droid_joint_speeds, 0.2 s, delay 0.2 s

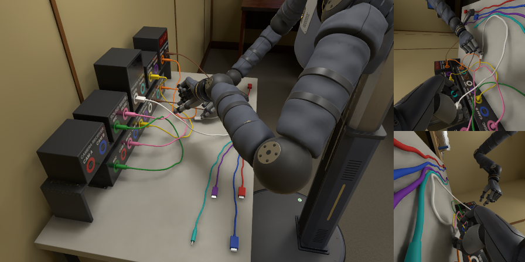R joints 15 46 -66 89 -4 26 -4, 415 -95 21, 63 44 -64, -15 87 46, 13, tips 13 27 124, 16 68 125, 6 43 74, -10 40 66, -21 40 59. L joints 32 52 -67 126 17 -36 -24, 464 92 179, 75 -1 -66, 0 100 -1, 18, tips 15 -24 124, 16 -70 126, 6 -44 74, -10 -40 66, -21 -39 59. Torso joints 800. Base. Camera 266 829 673, 15 -78 -61, -98 -18 0

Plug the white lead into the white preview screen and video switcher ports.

[0.00, 0.00, 0.00, 0.00, 0.00, 0.00, 0.00, 0.89, 0.003, 0.018, 0.003, -0.004, -0.016, 0.000, 0.000, 0.000, 0.000, 0.000, 0.000, 0.000, 0.000, 0.000, 0.000, 0.00, 0.00, 0.00, 0.00, 0.00, 0.00, 0.00, 0.82, 0.000, 0.000, 0.000, 0.000, 0.000, 0.000, 0.000, 0.000, 0.000, 0.000, 0.000, 0.000, 0.000, 0.000, 0.000, 0.000, 0.000, 0.000, 0.00]
